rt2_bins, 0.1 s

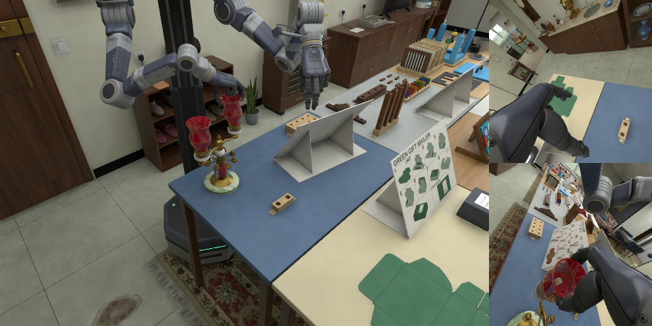R 308 140 350, -2 15 -99, -14 98 15, 67, tips 15 9 124, 24 92 125, 6 90 125, -10 42 56, -22 42 51. L 563 338 471, 1 1 -100, -99 13 -1, 96, tips 15 10 123, 24 -103 125, 6 -104 125, -10 -40 66, -21 -40 59. Base. Camera 1386 -27 917, -76 16 -63, 20 98 0

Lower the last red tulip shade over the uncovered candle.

0 128 130 127 124 126 128 117 128 128 128 128 128 128 128 128 128 128 128 128 128 128 128 128 128 128 128 128 128 0 128 128 128 128 128 128 128 128 128 128 128 128 128 128 128 128 128 128
